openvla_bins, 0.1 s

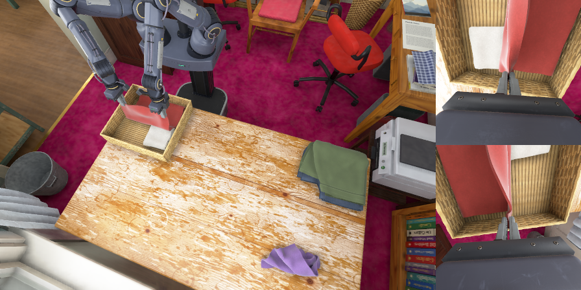R -507 -226 1144, 0 51 86, -33 81 -48, 4. L -281 -156 1108, 1 52 86, 33 -81 49, 4. Base. Camera 1837, -4 -41 -91

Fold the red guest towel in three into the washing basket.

130 127 133 126 127 127 15 129 127 133 125 127 128 0 128 128 128
